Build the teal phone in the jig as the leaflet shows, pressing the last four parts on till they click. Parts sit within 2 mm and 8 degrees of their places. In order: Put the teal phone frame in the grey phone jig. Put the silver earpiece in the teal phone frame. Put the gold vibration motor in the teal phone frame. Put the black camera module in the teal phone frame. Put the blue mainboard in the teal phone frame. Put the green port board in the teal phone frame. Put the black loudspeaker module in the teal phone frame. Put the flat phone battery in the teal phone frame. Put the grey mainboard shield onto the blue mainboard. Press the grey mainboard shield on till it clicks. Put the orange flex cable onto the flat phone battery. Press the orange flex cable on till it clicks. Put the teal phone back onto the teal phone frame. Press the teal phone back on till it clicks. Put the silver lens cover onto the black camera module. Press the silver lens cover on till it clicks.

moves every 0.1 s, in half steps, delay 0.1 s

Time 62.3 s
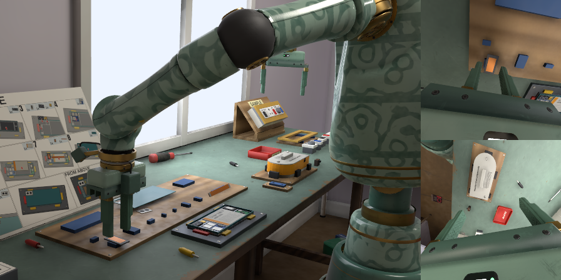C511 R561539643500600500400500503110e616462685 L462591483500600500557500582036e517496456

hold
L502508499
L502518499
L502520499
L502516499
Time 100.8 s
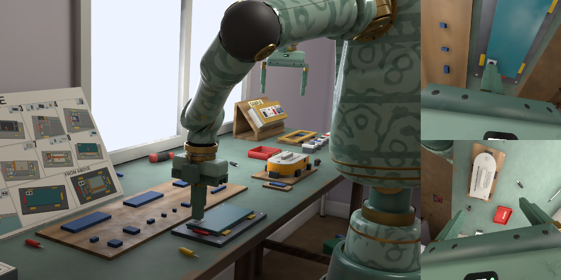C511 R561539643500600500400500503110e616462685 L501591508500600499586500449000e518493453

L500426500500500500540
L500412500500500500540
L500410500500500500540
L502418499499500498540
L502432499
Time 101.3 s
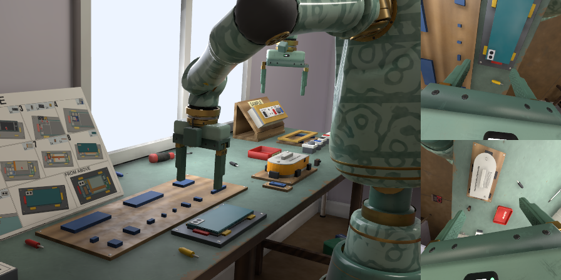C511 R561539643500600500400500503110e616462685 L500571508500600500586500449095e523486447

L502454499
L500472500
L500488500
L500496500
hold
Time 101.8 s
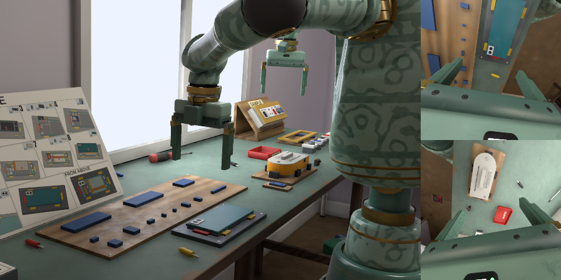C511 R561539643500600500400500503110e616462685 L501562508501600499586499449110e526484445

hold
hold
hold
hold
hold
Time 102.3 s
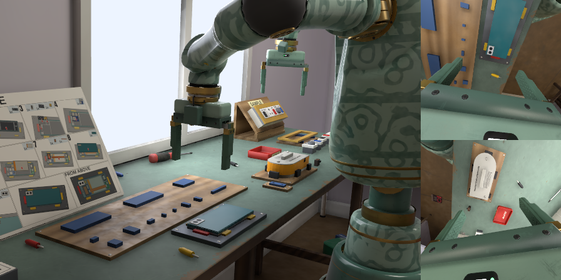C511 R561539643500600500400500503110e616462685 L500562508501600499586499449110e525484445

hold
hold
hold
hold
hold
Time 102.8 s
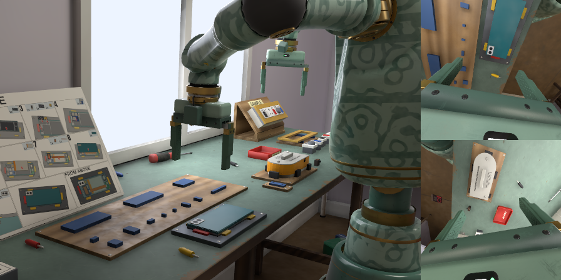C511 R561539643500600500400500503110e616462685 L500562508501600499586499449110e525484445

done
